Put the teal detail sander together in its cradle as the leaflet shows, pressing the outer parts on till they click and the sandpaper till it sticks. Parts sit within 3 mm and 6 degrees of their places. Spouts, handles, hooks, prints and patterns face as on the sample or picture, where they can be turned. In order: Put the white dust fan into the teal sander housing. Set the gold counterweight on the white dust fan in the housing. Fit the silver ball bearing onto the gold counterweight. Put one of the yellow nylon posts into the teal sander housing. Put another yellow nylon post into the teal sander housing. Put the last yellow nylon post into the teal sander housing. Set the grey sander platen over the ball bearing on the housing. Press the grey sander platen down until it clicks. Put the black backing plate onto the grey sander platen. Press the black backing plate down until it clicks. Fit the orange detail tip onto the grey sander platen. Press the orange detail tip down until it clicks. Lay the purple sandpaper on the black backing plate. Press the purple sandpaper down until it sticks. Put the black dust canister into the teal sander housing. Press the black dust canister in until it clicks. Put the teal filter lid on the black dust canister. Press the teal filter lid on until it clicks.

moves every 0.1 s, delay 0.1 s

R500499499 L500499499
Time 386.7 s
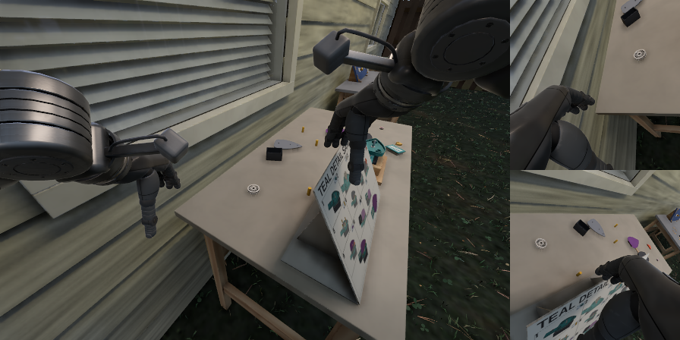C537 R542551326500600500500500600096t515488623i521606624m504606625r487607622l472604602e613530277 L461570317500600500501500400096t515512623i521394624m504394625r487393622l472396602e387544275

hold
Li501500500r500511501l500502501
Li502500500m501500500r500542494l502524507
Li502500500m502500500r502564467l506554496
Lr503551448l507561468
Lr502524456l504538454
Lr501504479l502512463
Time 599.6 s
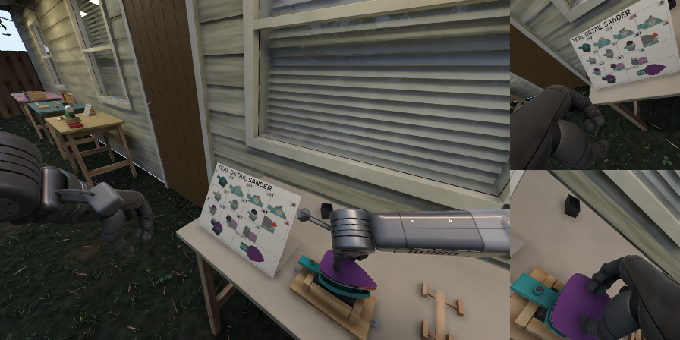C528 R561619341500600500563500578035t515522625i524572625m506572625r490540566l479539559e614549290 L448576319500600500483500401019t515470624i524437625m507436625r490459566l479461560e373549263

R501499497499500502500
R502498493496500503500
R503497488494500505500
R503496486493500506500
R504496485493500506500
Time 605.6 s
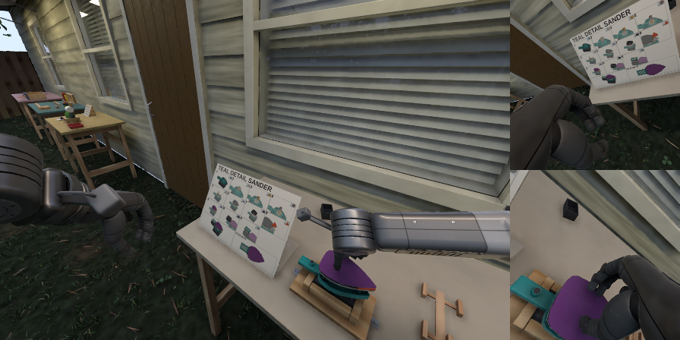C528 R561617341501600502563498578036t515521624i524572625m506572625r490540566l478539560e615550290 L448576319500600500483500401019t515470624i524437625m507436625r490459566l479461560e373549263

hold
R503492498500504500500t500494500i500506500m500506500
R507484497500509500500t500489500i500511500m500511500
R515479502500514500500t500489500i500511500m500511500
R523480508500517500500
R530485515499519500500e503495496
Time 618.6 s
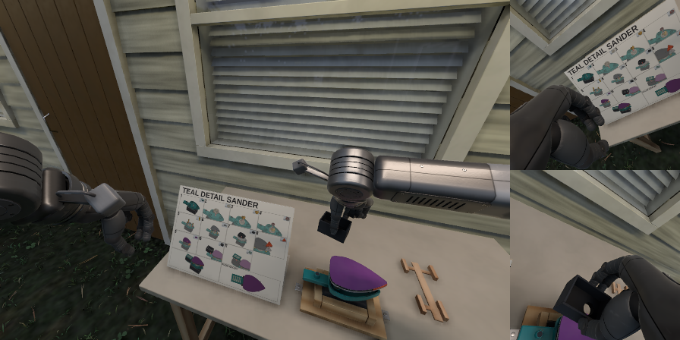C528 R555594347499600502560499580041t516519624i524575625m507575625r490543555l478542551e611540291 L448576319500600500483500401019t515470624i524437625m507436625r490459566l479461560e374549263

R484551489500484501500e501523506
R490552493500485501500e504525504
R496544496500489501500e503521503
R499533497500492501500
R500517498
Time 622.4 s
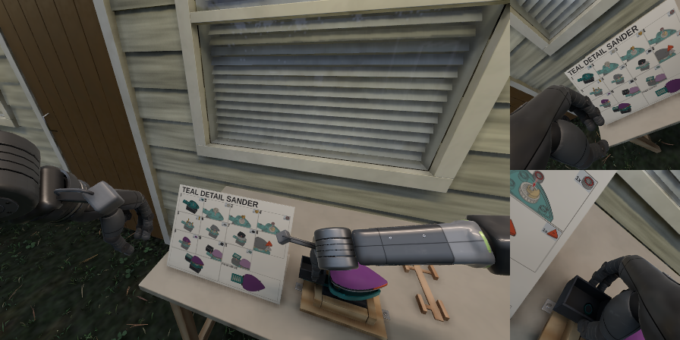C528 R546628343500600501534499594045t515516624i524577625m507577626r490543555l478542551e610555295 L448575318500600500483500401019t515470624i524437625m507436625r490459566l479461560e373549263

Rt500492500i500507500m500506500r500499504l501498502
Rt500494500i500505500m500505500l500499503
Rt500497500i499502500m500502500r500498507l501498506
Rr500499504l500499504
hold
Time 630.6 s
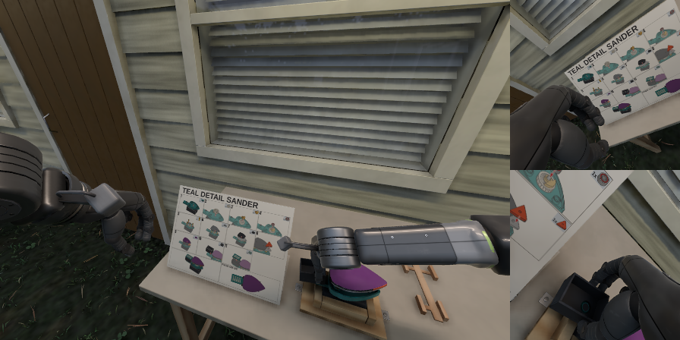C528 R547629343505600498522501598045t515515625i524575625m506576625r490540566l479539559e611555295 L448576319500600500483500401019t515470624i524437625m507436625r490459566l479461560e373549263

Rt502520496i499492498m500492497r500501498l500500498
Rt503532491i498485496m500486495r500500497l501500497
Rt503535489i498483495m500484494
Rt503536489i498481496m499482494r500500497l501501497
Rr500500497
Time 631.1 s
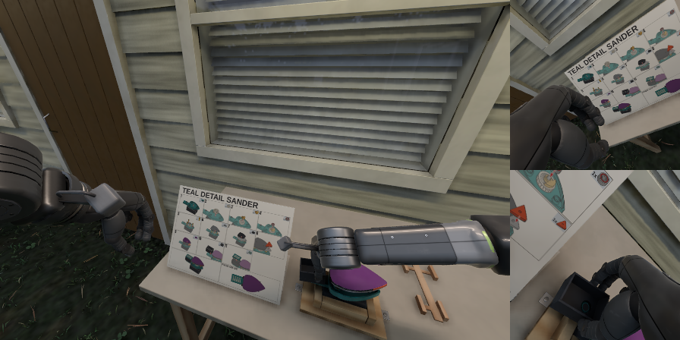C528 R547629343505600498522501598041t515518624i523574625m506574625r491540563l479539557e611555295 L448576319500600500483500401019t515470624i524437625m507436625r490459566l479461560e373549263

Rl500500498
Rr499500497l500500498
hold
R501499500500503502500i499481495r500501497l500501498
R502499500501506503500
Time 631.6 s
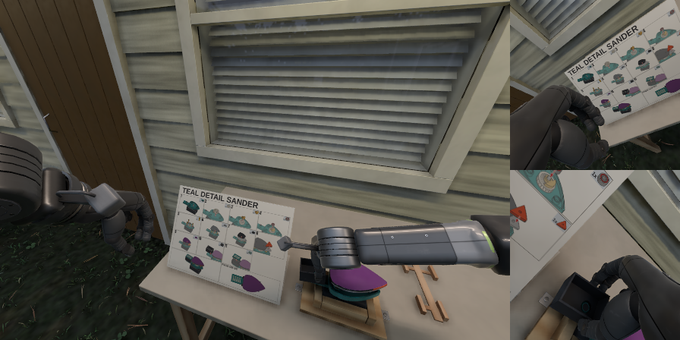C528 R547629343505600498522501597041t515518624i523574625m505574625r490540559l479540553e611555295 L448576319500600500483500401019t515470624i524437625m507436625r490459566l479461560e373549263

R502499499501507504500
R501499499501507504500t502536488r499501499l500501499
hold
R500500499500502501500
Rr500501499
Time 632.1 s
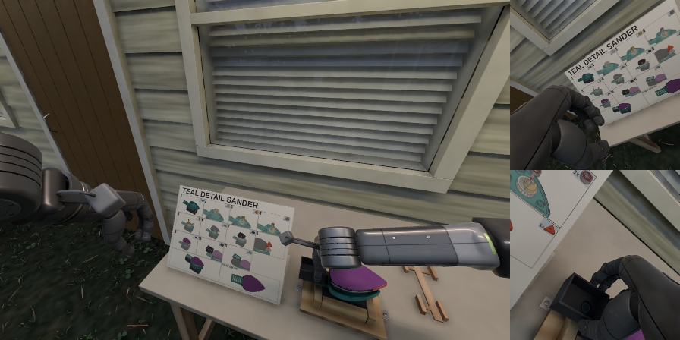C528 R548629343499600499532501595041t514518624i524574625m506574625r490542557l478541552e611556294 L448576319500600500483500401019t515470624i524437625m507436625r490459566l479461560e373549263

hold
hold
R501499499501501501500
R501500499501503502500
R501504499
R501507499
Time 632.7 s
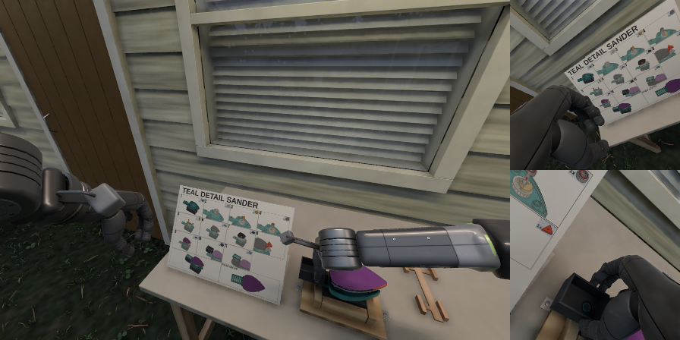C528 R548629343498600500535501594041t514518624i524574625m506574625r490542556l478542551e612557294 L448576319500600500483500401019t515470624i524437625m507436625r490459566l479461560e373549263

R501510498
R501513497
hold
hold
hold
R502508498
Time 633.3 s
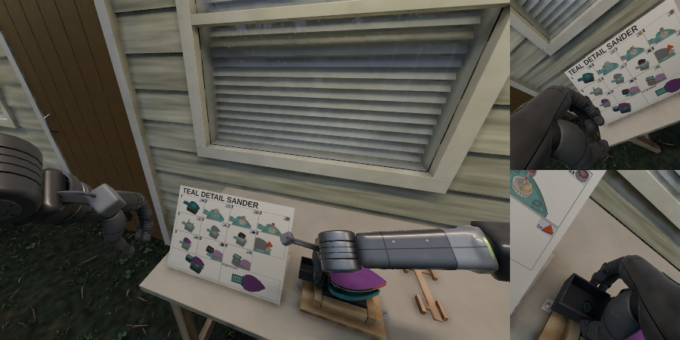C528 R548630344497600501535500594041t513518624i524573625m506574624r490542556l478542551e612558295 L448576319500600500483500401019t515470624i524437625m507436625r490459566l479461560e374549264

R501505499
R501502499
R501499499
R501498499
R500497500
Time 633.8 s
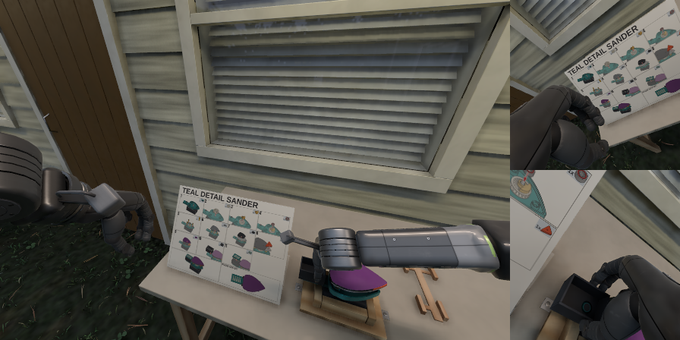C528 R548629343497600500535501594041t513518624i524573625m506574625r490542556l478542551e612557294 L447576319500600500483500401019t515470624i524437625m507436625r490459566l479461560e373549263

hold
hold
R500498499
hold
hold
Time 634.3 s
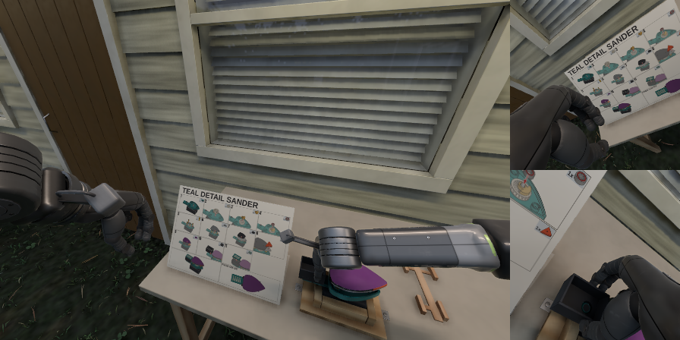C528 R547628343498600499535501594041t513518624i524573625m506574625r490542556l478542551e612557294 L448576319500600500483500401019t515470624i524437625m507436625r490459566l479461560e373549263

hold
R501498499
R501497499e499495500
hold
hold
hold
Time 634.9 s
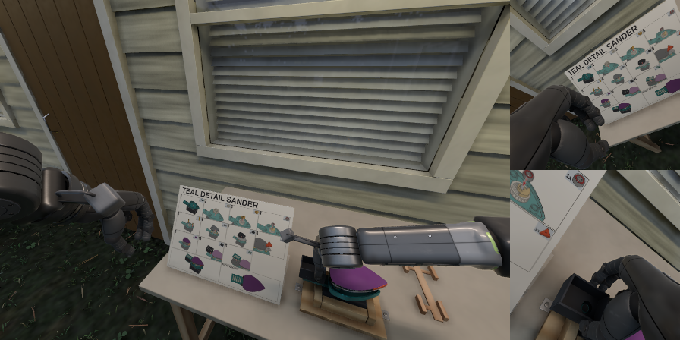C528 R548628343498600500535501594041t513518624i524573625m506574625r490542556l478542551e612555294 L448576319500600500483500401019t515470624i524437625m507436625r490459566l479461560e373549263

R500495500
R500492500
R500490499
R501490499
Rt505536489r500501499
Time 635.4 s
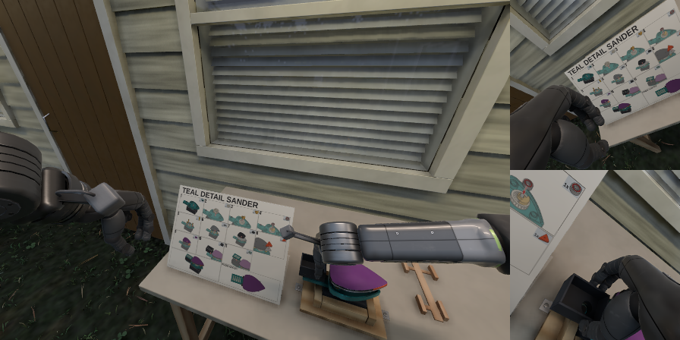C528 R547625343497600500535501594041t513518624i524573625m506574625r490542556l478542551e612554294 L448576319500600500483500401019t515470624i524437625m507436625r490459566l479461560e373549263

hold
hold
hold
R500503500
R500506500
